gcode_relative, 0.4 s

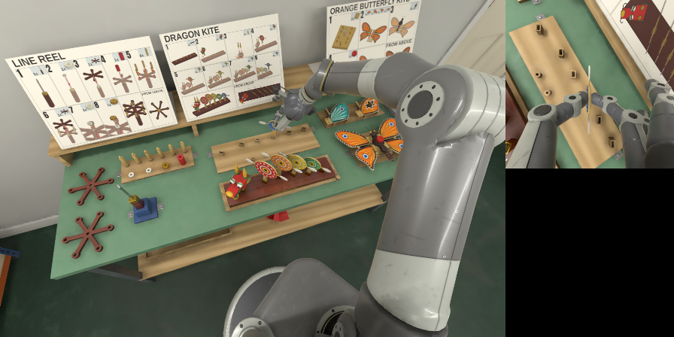R 522 520 116, -13 48 -87, 91 41 9, 0, tips 0 -13 174, 30 98 175, 0 10 176, -30 99 175. Base. Head 40 59. Camera -7 201 782, 39 33 -86, 64 -77 0

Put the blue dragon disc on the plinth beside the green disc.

G91 G1 X-4.2 Y-55.7 Z31.1 A-0.3 B0.2 C-4.5 S0.0
M100 (index) 0.0 -3.3 1.9
M100 (ring) 0.0 -1.9 0.8
